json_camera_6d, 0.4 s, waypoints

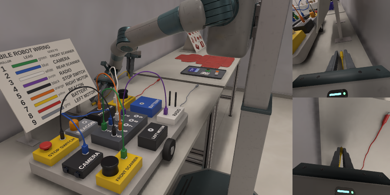R -112 -154 1600, -8 97 24, 90 18 -41, 12. L -284 11 1296, -37 78 -51, -90 -16 41, 25. Base. Camera 542, 0 -92 -39
{"right": {"position": [-0.112, -0.154, 1.600], "rotation": [0.436, -0.185, 0.881, 0.896, 0.176, -0.407], "gripper": 0.012}, "left": {"position": [-0.284, 0.011, 1.296], "rotation": [-0.230, -0.609, -0.759, -0.899, -0.165, 0.405], "gripper": 0.025}, "base": [0.000, 0.000, 0.000]}

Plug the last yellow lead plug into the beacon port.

{"right": {"position": [-0.112, -0.154, 1.601], "rotation": [0.436, -0.184, 0.881, 0.896, 0.176, -0.407], "gripper": 0.000}, "left": {"position": [-0.286, 0.023, 1.296], "rotation": [-0.231, -0.608, -0.759, -0.899, -0.165, 0.406], "gripper": 0.025}, "base": [0.000, 0.000, 0.000]}
